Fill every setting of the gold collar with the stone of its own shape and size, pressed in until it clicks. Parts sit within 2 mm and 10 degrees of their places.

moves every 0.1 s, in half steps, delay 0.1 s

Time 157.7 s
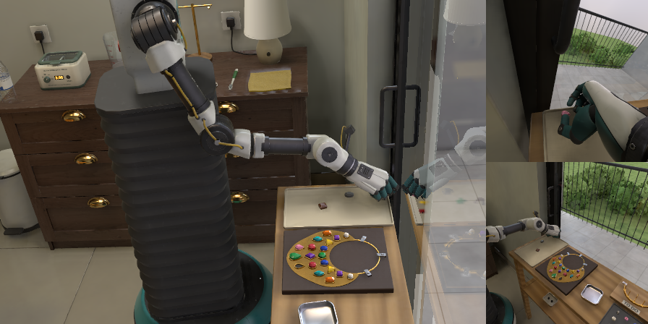C532 R573762612533591526581486443009t518530606i518564608m507543574r490540566l478539559e459708623

hold
R498498500
hold
hold
R498496502
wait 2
R498500504t500503499i500497499m500500499r500500499l501500499
R496506504t500501500i500499500m499500500r499500500l501500500
R496510504t500503499i500498499m500500499
R498512502t500503499i500497499m500500497r500500497l500500498
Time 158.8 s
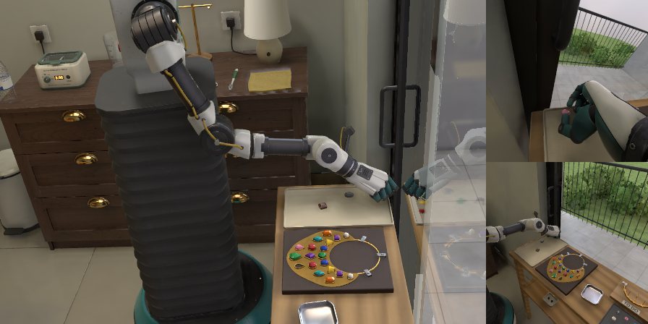C532 R573763612533591526581486443007t518531606i518563607m506543574r490540565l479539559e458709623

R498506502t500500499i500499500m500500501r501500500l500500501
Rt500502500i500497500m500500499r500500499l500500499
Rt500499501i500501501m500500502r500500502l500500502
Rt500499501l500500501
hold
Rt500504500i500495500
R500498502i500495500
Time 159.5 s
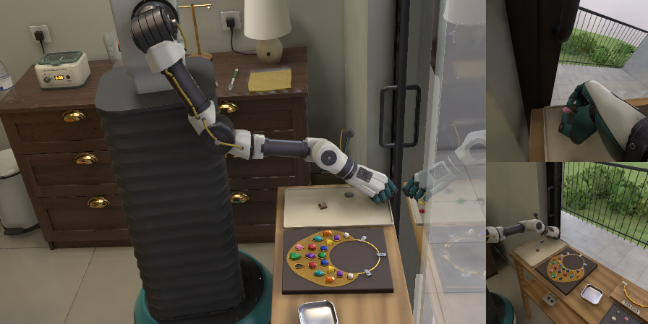C532 R573765612533591526581486443006t518532606i518562608m506543574r490540566l479539560e459708623

Rt500504500i501495500
Rt500498500i500499500
R498498502500502500500t500500499i501497498m500500499r500500499l500500499
Rt500502498i500496497m500500497r500500497l501500497
hold
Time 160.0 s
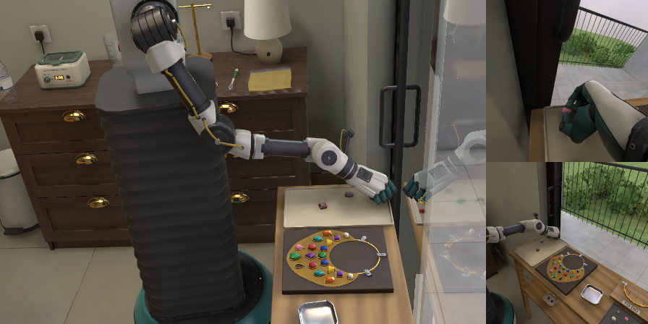C532 R573765612534591526581486443002t518534606i518558608m506543574r490540566l478539560e459708623

Rt500504499m500500497r500500497l501501497
Ri501496499m500500497r500500497l501500497
Rm500500497
R498490500m500500497r500500497l500500498
R498480500
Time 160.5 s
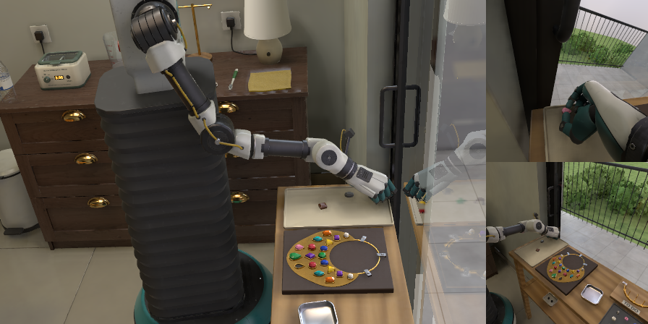C532 R573765612534591526581487442001t518534606i519558608m507543568r490540561l479539555e459708624

R488472492500492500500m500500497r500501498l500501498
R466476478500482500500
R442484460500468500500
R426490450500456500500m500501499r499501499l500501499
R420492448500446500500
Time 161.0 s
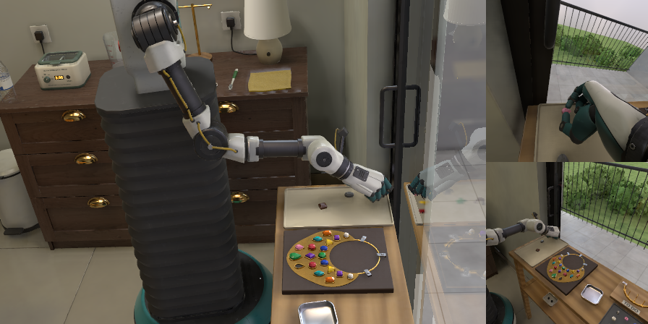C532 R567761608531591529586487451002t518534606i519558608m507543565r491541558l479540553e452710617

R422494454500442500500
R430494462500440500500
R434494468500438500500
R438494468502438500500
R436500468502436500500
